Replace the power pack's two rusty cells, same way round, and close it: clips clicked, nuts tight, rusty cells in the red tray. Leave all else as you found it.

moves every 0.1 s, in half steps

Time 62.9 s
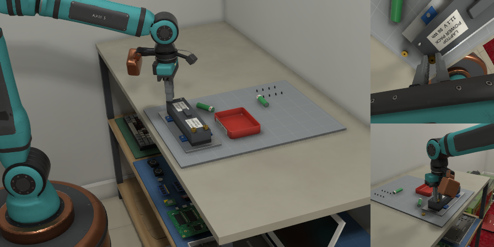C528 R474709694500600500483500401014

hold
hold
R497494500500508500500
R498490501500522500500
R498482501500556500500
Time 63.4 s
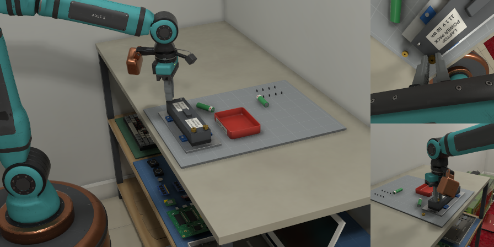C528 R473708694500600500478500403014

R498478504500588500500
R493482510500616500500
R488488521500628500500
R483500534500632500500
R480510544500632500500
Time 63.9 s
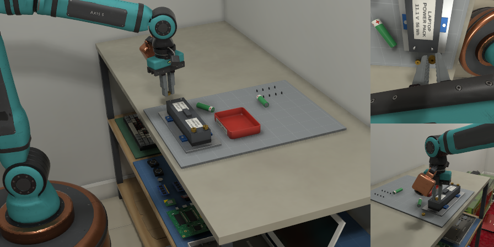C528 R472706696500600500419500441014

R476522549500632500500
R474534550502632499500
R476542546502634499500
R479550539502636499500
R487550526500638500500
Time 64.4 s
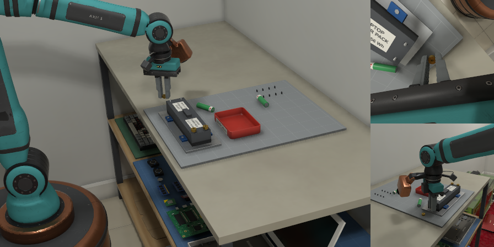C528 R468714707500600500408500538014

R490550514500638500500
R495540506500638500500
R497532502500636500500
R498522501499614498500
R498516501497586500500
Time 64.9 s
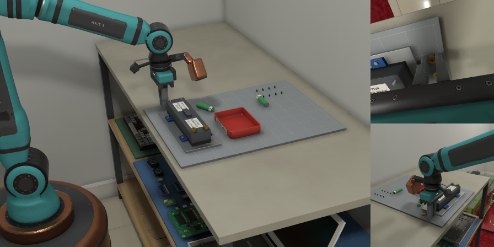C528 R467721708500600501467499594014

R497510500498550501500
R497506500500526500500
hold
hold
hold
hold
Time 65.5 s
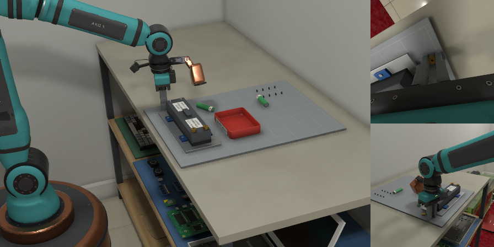C528 R467723708500600500490500599014

R499498498500500500510
R499498498500500500509
hold
R498496501
R498490501500502500500
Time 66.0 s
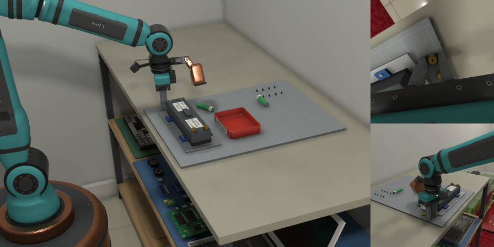C528 R467723708500600500490500599024

R498476501500510500500
R499454496500530500500
R504426485500566500500
R512408462500600500500
R526412430500626500500
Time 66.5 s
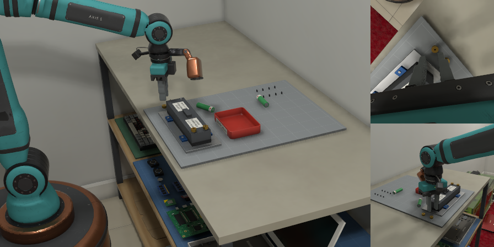C528 R468711705500600501527499596023

R537432397500636500500
R547460373498640501500
R553480357498640501500
R556492350498642501500
R556498347498642501500
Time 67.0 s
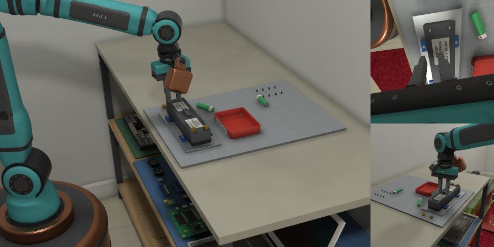C528 R478704679500600501595499532023

R556500347498642501500
R554502349498642501500
R556500350498642501500
R552500360498642501500
R543500381498640501500
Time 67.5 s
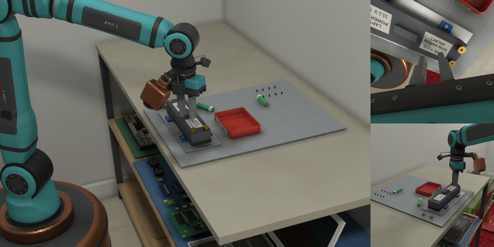C528 R489704650500600501578501438023

R531506412498640501500
R517516448498640501500
R507526475498630501500
R503530493498604501500
R499526498498570501500
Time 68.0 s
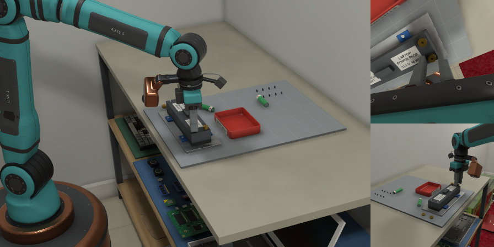C528 R492709640500600500502500400023

R498516501500538500500
hold
hold
hold
hold
R497496502500500500477
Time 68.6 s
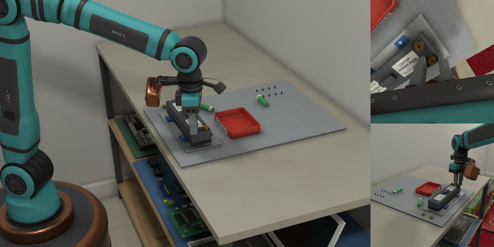C528 R492711640500600501491501400023

R497496502500492500500
R497496502500456500500
R496496501500412500500
R496496501500376500500
R496496501499360498500
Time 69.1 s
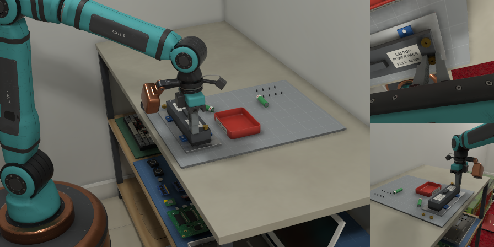C528 R492710641500600501527501404014

R496496501499354498500
R497496500499354498500
R497496500499354498500
R497496500499354498500
R497496500499352498500
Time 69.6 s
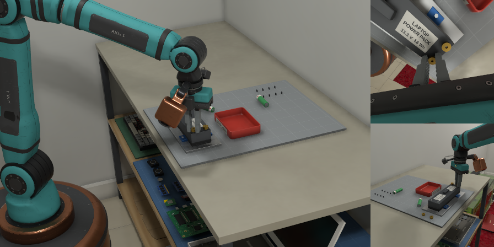C528 R492710641500600501598500481014

R497496500499352498500
R497496500499352498500
R499496498499354498500
R499496498499354498500
R500496500500354497500
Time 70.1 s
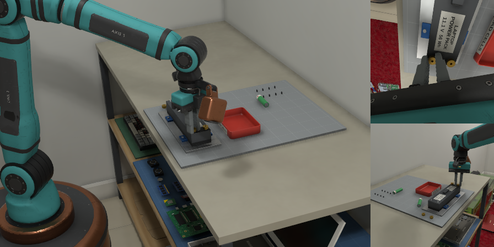C528 R492710641499600500568500574014

R500496500500354497500
R500496500502354499500
R500496500502354499500
R500496500502354499500
R500496500502352499500
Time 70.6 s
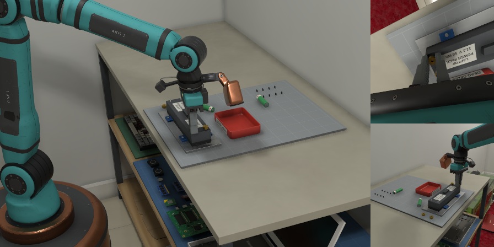C528 R491710641499600500474500597014

R500496500502352499500
R498496501502352499500
R500496503502354499500
R500496503502354499500
R500496503502354499500
